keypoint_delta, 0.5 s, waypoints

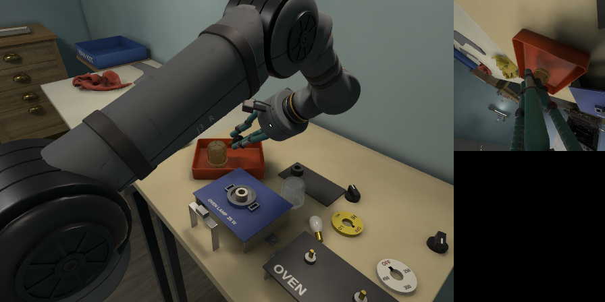R 23 399 619, -56 67 48, 52 74 -43, 24. Camera 474, -1 58 82, 100 2 0

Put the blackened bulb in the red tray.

R499536500504503498500497502
